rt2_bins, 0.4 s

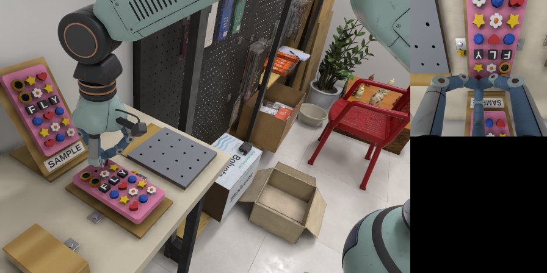R 487 363 52, -1 1 -100, 22 98 1, 1, tips 0 -9 131, 7 4 131, -7 4 131. Base. Camera 71 549 464, 52 -60 -60, -67 -73 15

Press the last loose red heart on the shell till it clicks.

0 128 127 125 128 128 128 247 128 124 131 133 131 133 123 131 133 128 128 128
